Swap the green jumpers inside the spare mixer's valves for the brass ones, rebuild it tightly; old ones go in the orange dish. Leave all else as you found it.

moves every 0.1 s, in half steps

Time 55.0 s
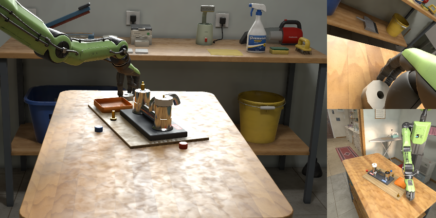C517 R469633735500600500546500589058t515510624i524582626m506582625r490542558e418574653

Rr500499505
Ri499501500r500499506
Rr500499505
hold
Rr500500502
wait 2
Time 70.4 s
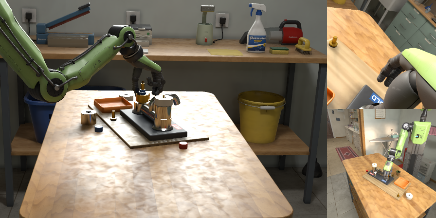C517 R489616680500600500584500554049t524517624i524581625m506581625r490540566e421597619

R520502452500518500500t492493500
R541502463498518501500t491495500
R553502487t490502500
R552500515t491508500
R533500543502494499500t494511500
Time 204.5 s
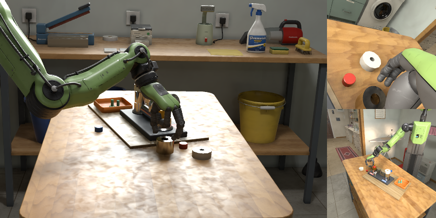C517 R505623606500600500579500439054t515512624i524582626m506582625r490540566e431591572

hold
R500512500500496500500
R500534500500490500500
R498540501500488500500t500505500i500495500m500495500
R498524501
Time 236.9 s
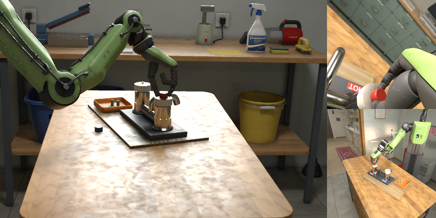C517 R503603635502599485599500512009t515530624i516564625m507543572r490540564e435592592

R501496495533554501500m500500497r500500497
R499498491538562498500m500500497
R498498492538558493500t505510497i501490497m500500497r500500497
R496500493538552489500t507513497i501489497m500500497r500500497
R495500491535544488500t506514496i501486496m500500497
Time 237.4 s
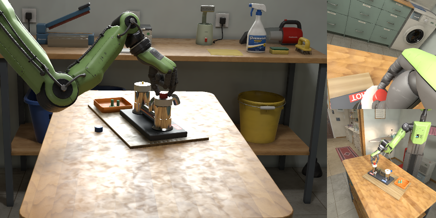C517 R503603635508598518593500463008t515531624i516564625m507544567r490540559e434593588

R495500491523526491500t504516495i501484495m500500497r500501497
Rt503517494i502482493m500500497
R497500495500502500500t503519493i502480492
Rm500501498r500501499
Rt503515495i502485495
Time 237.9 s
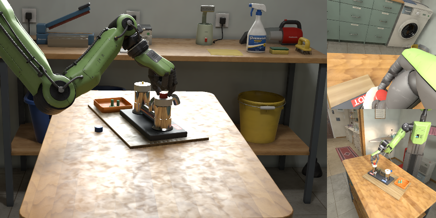C517 R503603636512596524590500456008t515531623i515563625m507544563r490542556e433594585

R496498493495496503500t501505499i501495499m500500501
R497498495491492505500t501499500i501501500r500499501
R498500497489490505500t500498500i500502500
R499500498487488506500t499497500i500503500
R500500500487486506500t499497500i500504500
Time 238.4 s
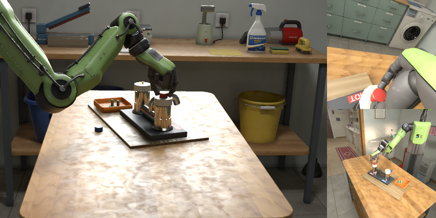C517 R503602634507598517593500463013t516527624i516567625m507544564r490541557e434593587

R502498503487484506500t499494500i499506500m500499504r500499504
R500490504486482504500i499504500m500500506r500499506
R500482504486482504500m499500506r500499506
R500476504482478504500m499500506r500500505
R502474503482474504500i500501500
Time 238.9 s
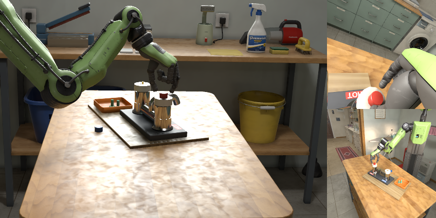C517 R503599635501600504598500480020t515522624i515572625m506543572r490540565e436591591

R501484502488482503500
hold
Rr500500501
R500498500500500500500
R496498500t500501500i499498500
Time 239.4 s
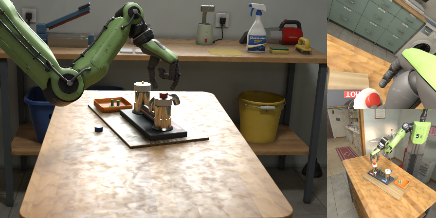C517 R503597635500600500599500485021t515522624i516573625m506543574r490540566e438590592

R482490504500498500500t500505499i500495499r500500499
R463484509500494500500t500501500i500498500r500501500
R437492513500486500500t501506499i501494499r500500499
R416510516500480500500t500498501i500500501r500500501
R407528520500474500500t500505500i500494499m500501500r500500499
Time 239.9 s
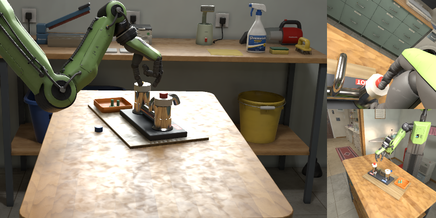C517 R489597637500600500600500497015t515525624i516569625m506543574r490540566e432594591

R407536520500470500500t500497501i499502501m500501501r500500501
R409546520498466501500i499502500
R411552519499466503500
R415558519501464502500
R422564517500464500500
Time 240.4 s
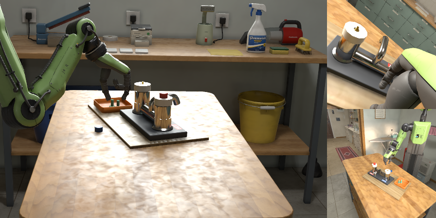C517 R466610642500600500596500527018t515524624i515570625m506544575r490540567e412605586

R429572515500466500500
R440578513501470502500
R460574511501478502500
R476564507501486502500
R490538504
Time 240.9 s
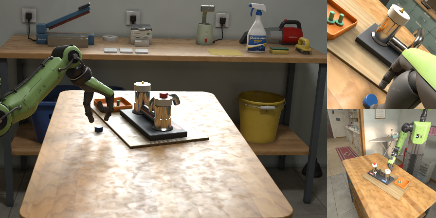C517 R454628644500600500589500546018t515524624i515570625m506544575r490540567e392610580

R497514502
hold
hold
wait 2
R500518500500498500500
R502534499t500504500i500496500
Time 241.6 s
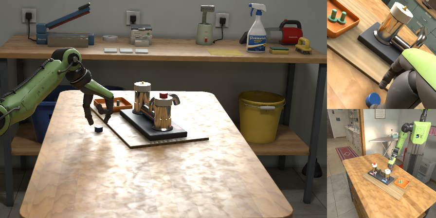C517 R454630644500600500588500547018t515524624i515570625m506544575r490540567e390610580

R501530497500498500500t500505500
R499512498t500505500i500495500
R500504500t500504500i500495500
Rt500504500i500495500
Rt500502499i500497499r500500499
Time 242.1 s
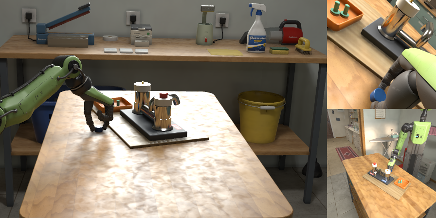C517 R454634644500600500588500548011t515528625i515565626m506544575r490540567e389610579

Rt500507498i501494498m500500498r500500498
Rt501511497i502490497m500500497r500500497
Rr500500497
R500496500m500500497r500500497
R501476502500502500500t501508498i501492498m500500497r500500497
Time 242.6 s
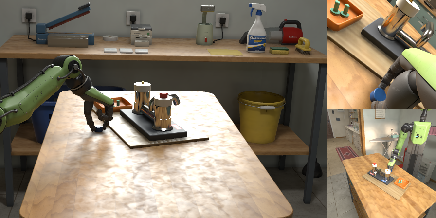C517 R454634644500600500588500547010t515530624i516564625m506544571r490540563e389610579

R505452504500504500500t501507498i500493498m500500497r500500497
R517432516500504500500m500500497r500500497
R528420527500504500500t501506499i500494499m500500497r500501497
R539418537m500500497
R548424543t501506499i501495499m500500497r500501499
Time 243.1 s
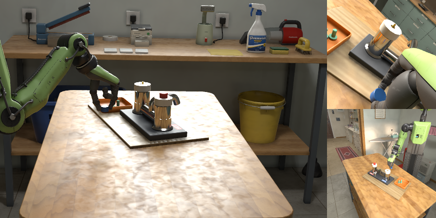C517 R460616649500600500590500545010t515529624i515565625m506544567r490541558e401609590

R554432549r500501499
R558436553500498500500r500501500
R562444558500496500500m500500501
R564450559500496500500
R565460561500496500500
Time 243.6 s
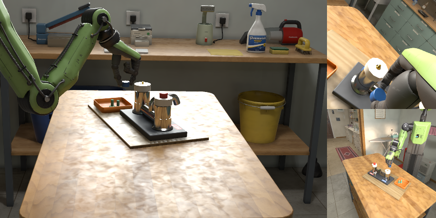C517 R475601663499600500589501546010t515529624i515565625m506544565r490542558e419601610

R563472557502494499500t501505499
R549494545
R532512530502496499500
R516514514
hold
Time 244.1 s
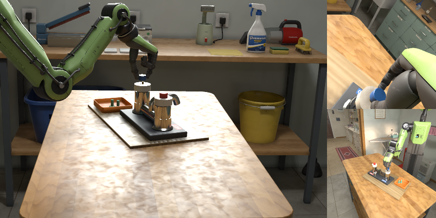C517 R486599674500600500587501549010t516529624i516565625m506544566r490542558e425595619

hold
hold
R500500500500500500500
hold
R502502499501504502500
R502504499503506501500
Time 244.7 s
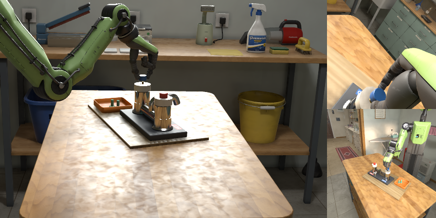C517 R486600674499600500587500549010t516529624i516565625m506544566r490542558e425595619

R502506499503504501500
R499506498
R499510498
R500512500
R500510500
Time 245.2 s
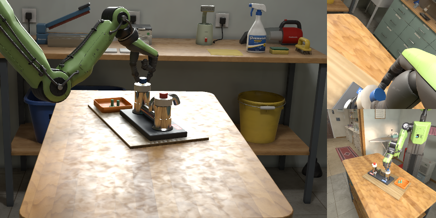C517 R486602673499600502588500547010t516529624i516565625m506544566r490542558e424596618

R500506500
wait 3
R500502500t500503499i500498499
Rt500501500i500500501
Rt500498500i500501500
Rt500497500i500502500
Rt500496500i500504499
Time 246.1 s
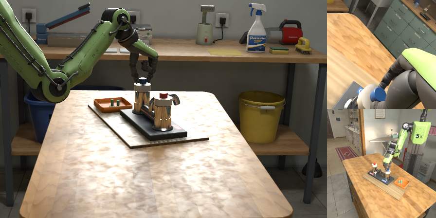C517 R486602673499600502588500547013t516527624i516566626m506544566r490542558e424596618

Rt500493500i500507500m500500502r500499502
R500498500m500498504r500499505
Rm500500506r500499505
Rt499498500m500500506r500499505
hold
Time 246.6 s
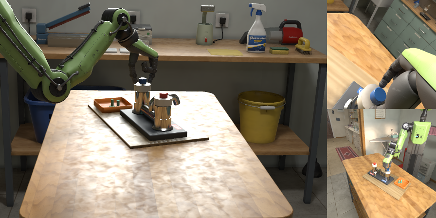C517 R486602673499600502588500547023t516521624i516573626m506544572r490541563e424596618

Rr500499502
Rm500500501r500500501
R500500500r500500501
hold
R505500504498498501500
R515498512497496499500
R516498523497492499500
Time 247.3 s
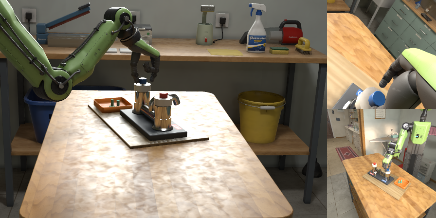C517 R488602675499600500587501549024t515519624i516573626m506544574r490540566e425595619

R508500533499488498500
R509500534501490497500t501503500
R520500530t502507500
R534500517500502500500t501509499
R540500497500508500500t498511499
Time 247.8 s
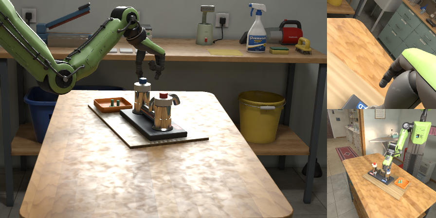C517 R493602681500600500585500552024t519520625i516573626m506544574r490540566e427591624

R532500476500512500500
R516500462500514500500t494503499
R495502461500510500500t496499500
R477502470t497496500
R468500489500498500500t499495501
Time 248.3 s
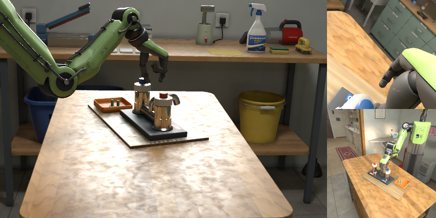C517 R494602673500600500589500545016t512527623i516573626m506544574r490540566e429592619

R465500508500492500500t501493501
R470500523500488500500t503493501
R481500538500486500500t507494501
R502498541500490500500t509499501
R521498534t508503501
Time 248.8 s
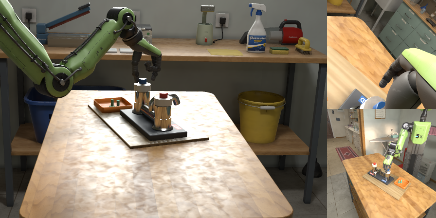C517 R489602680500600500585501553030t515513625i516573626m506544574r490540566e425593622

R535500516500502500500t505507500
R539500495500508500500t501508499
R530498477502512499500t498508499
R518500463502514499500t494505499
R498502462500510500500t492500500
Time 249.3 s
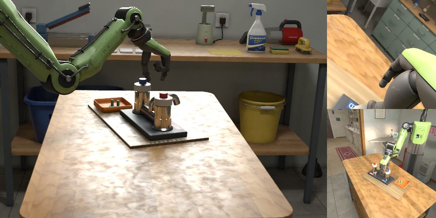C517 R496602676500600500589500546015t520528623i516573626m506544574r490540566e429591621

R478502469t492496501
R466502486500498500500t494492501
R461504505500490500500t498490502
R468502524500486500500t501490502
R481500538500486500500t505492501
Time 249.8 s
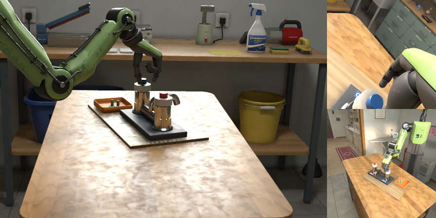C517 R489603676500600500586500551027t508517625i516573626m506544574r490540566e426594619

R502498538500490500500t507497501
R521500534t507502500
R534500517500502500500t505507500
R538498498500508500500t502510499
R533500477500512500500t498511499
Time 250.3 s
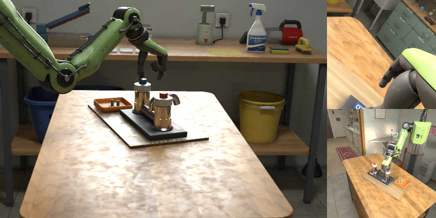C517 R494602680499600500587501550027t524517625i516573626m506544574r490540566e428591624

R519500462500512500500t494509499
R499500461500510500500
R479502466t491498500
R466502486500498500500t493494501
R459502506500490500500t496491501
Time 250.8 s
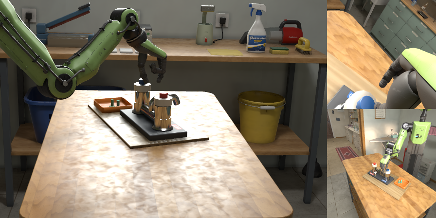C517 R492602673500600500589500546017t510527623i516573626m506544574r490540566e428593618

R462500514500488500500t500491501
R467502504t505492501
R476500496t506496501
Rt504500501
Rt502502500
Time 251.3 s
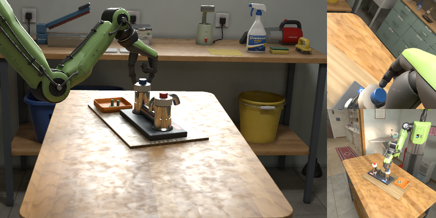C517 R486603674500600500587500550025t514518625i516573626m506544574r490540566e424596618

hold
hold
R497500530500490500500
R502500557500482500500
R523500561500486500500
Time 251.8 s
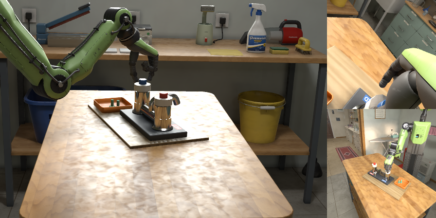C517 R487603681500600500583501556023t515520624i516573626m506544574r490540566e424594622

R546500540500498500500
R548500499500510500500
R540498462502518499500
R523500449502518499500
R507500454500516500500
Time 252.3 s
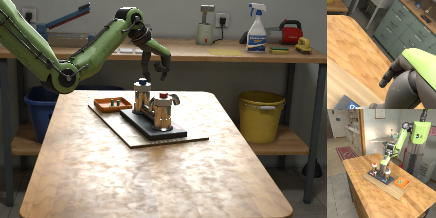C517 R496602678500600500588500547018t517525623i516573626m506544574r490540566e429590622

R485502464
R471502476t498493501
R461504493500494500500t500491502
R463502509500490500500t502490502
R491502501500500500500t505491502
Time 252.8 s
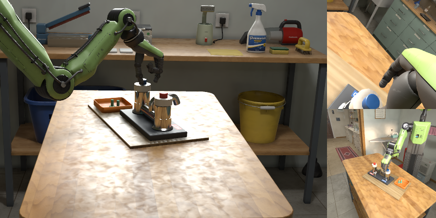C517 R490603674500600500588500548026t510517625i516573626m506544574r490540566e426594619

R520500487500510500500t507495501
R514500492500506500500t505500500
R489500509500494500500t503502500
R475500525500488500500t502504499
R476498533500486500500t503504499
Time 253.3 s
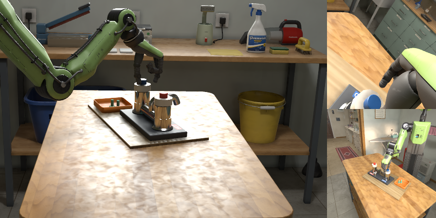C517 R490603675500600500587500550030t514514625i516573626m506544574r490540566e426594619

R484498538500486500500t504506499
R491500531500488500500t503507499
R487502494500498500500t501507500
R483500457500510500500t499503500
R515500451500520500500t498500500
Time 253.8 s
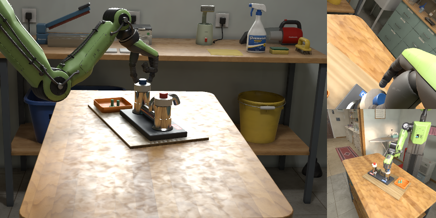C517 R486603674500600500586500551022t517522624i516573626m506544574r490540566e424595620

R551498469500522500500
R537500496500510500500
R496502516500494500500
R476500529500486500500t500501500
R476500533500486500500
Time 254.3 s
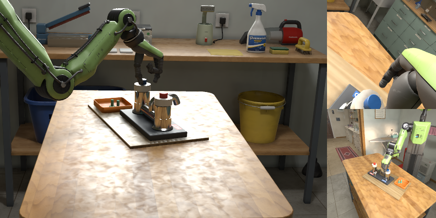C517 R490603675500600500587501550027t508517624i516573626m506544574r490540566e426594619

R484498538500486500500t508503501
R490498534500488500500t510506501
R487500498500498500500t507508500
R484502458500510500500t504506500
R516500450502520499500t499501500
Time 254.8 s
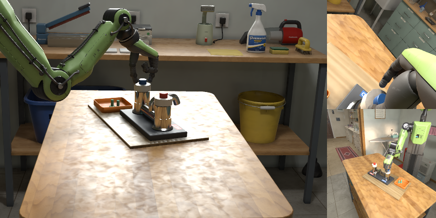C517 R486603675500600500586500551021t518522625i516573626m506544574r490540566e424595620

R550498467502520499500t497499500
R536500497500508500500t497498500
R499502517498494501500t498501499
R477500528500488500500
R476498533500486500500
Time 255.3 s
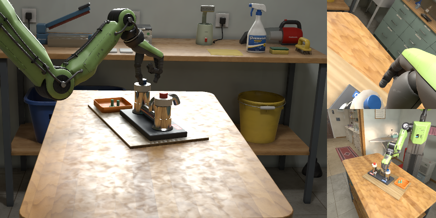C517 R490603675500600500587500550026t508517624i516573626m506544574r490540566e426594619

R484498538500486500500t507503500
R488498538500488500500t510506500
R483500518502492499500t508509500
R476500491500498500500t505507500
R485500467500506500500t500501500
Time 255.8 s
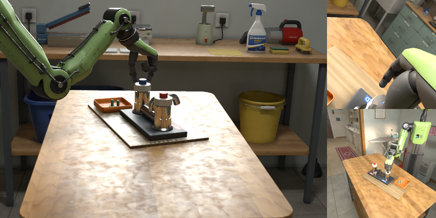C517 R485603679500600500583500555021t518523624i516573626m506544574r490540566e423595622

R503498458500514500500t497498500
R508502471500512500500
R505502490
R500500500
hold
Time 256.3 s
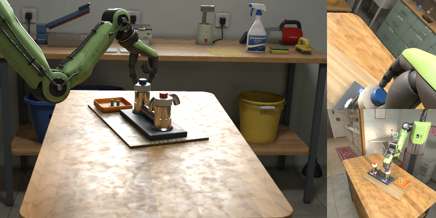C517 R486603674500600500587500550023t515521624i516573626m506544574r490540566e424596618

hold
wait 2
R500500500
hold
hold
R498498501487474489500t500503500i500497500
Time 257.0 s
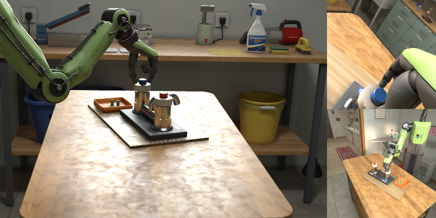C517 R486603674500600500587500550023t515521624i516573626m506544574r490540566e424596618

R496498505473448479500t501510498i501490498m500500498r500500498
R493498507468436470500t500505500i500495500m500500501r500500501
R491500505470440469500i499496500m500500501r500500501
R494502501481462481500t499501501i499498501r500500501
R497502499494488494500i500496500
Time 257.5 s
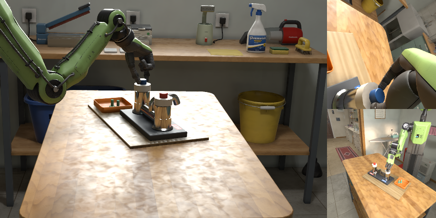C517 R486602674525595483556500583014t515526624i515567626m506543574r490540566e420597619

R500500500501502502500t500504500i500499500
Rt500504500
R500500500502506503500t500502500
R502500499505514509500t501509498i502488497m500500499r500500499
R504500500512528516500t502518494i503478493m500500497r500500497
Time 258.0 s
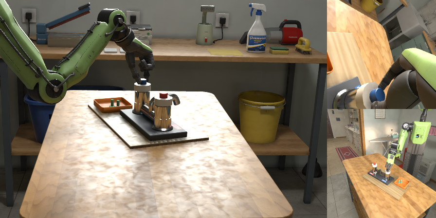C517 R486602674521596484560500580010t515529624i515566626m506544574r490540566e421597619

R506500499520540521500t503525490i504472489
R505500497525548522500t504525490m500500497r500500497
R504498495527552521500t505527490m500500497r500500497
R503498493528552518500t506522493i503478492m500500497
R505498492530550514500t507523492i503476491m500500497r500500497
